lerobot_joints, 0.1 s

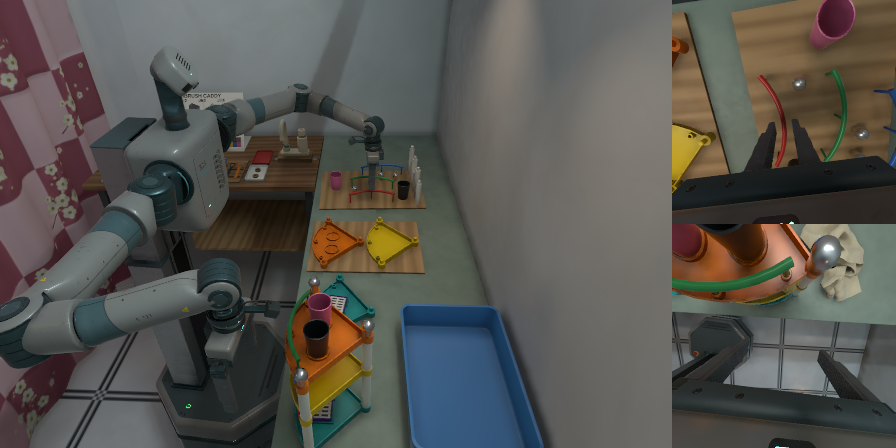R joints 82 96 -71 116 95 -99 21, 384 -579 256, 0 0 -100, 0 -100 0, 128. L joints 78 67 -89 92 85 -79 -148, 577 507 79, 0 -1 -100, -12 99 -1, 30. Torso joints 751. Base. Camera 668 -1091 1031, -12 80 -59, 99 14 -2
{"right_j1.pos": 81.9, "right_j2.pos": 95.7, "right_j3.pos": -71.2, "right_j4.pos": 116.4, "right_j5.pos": 95.5, "right_j6.pos": -99.3, "right_j7.pos": 21.4, "right_grip.pos": 100, "left_j1.pos": 77.6, "left_j2.pos": 67.1, "left_j3.pos": -89.4, "left_j4.pos": 92.1, "left_j5.pos": 85.0, "left_j6.pos": -79.1, "left_j7.pos": -147.7, "left_grip.pos": 23, "t1.pos": 751.4, "forward.pos": 0.0, "left.pos": 0.0, "turn_left.pos": 0.0}

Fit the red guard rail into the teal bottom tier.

{"right_j1.pos": 81.9, "right_j2.pos": 95.7, "right_j3.pos": -71.2, "right_j4.pos": 116.4, "right_j5.pos": 95.5, "right_j6.pos": -99.3, "right_j7.pos": 21.4, "right_grip.pos": 100, "left_j1.pos": 77.3, "left_j2.pos": 67.0, "left_j3.pos": -89.5, "left_j4.pos": 92.1, "left_j5.pos": 84.8, "left_j6.pos": -78.7, "left_j7.pos": -147.7, "left_grip.pos": 23, "t1.pos": 751.4, "forward.pos": 0.0, "left.pos": -0.1, "turn_left.pos": 0.0}
